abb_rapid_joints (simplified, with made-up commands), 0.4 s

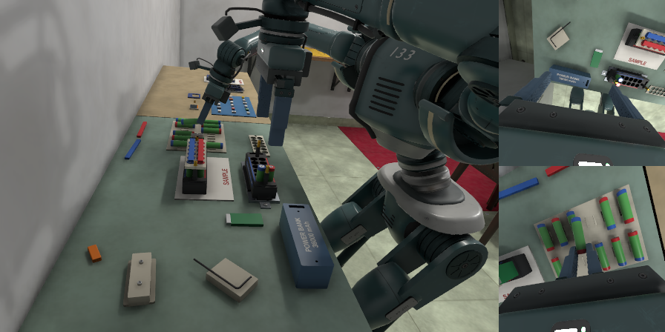R joints 104 65 -114 114 -107 65 -118, 478 -303 64, 34 -2 -94, -13 -99 -2, 17. L joints 118 47 -95 115 -66 97 -112, 378 175 239, 0 0 -100, 0 -100 0, 110. Torso joints 324. Base. Camera 488 665 417, -16 -87 -46, -99 12 11
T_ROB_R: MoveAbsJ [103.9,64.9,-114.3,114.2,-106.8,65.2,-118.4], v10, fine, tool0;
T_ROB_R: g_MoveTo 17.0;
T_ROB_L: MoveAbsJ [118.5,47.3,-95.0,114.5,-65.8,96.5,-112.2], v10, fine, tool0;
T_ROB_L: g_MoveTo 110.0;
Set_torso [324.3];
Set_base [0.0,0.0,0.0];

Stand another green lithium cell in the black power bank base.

T_ROB_R: MoveAbsJ [105.6,50.3,-110.7,107.6,-75.3,78.6,-99.6], v300, fine, tool0;
T_ROB_R: g_MoveTo 10.1;
T_ROB_L: MoveAbsJ [118.7,47.2,-94.9,114.3,-65.5,96.8,-112.2], v10, fine, tool0;
Set_torso [322.1];
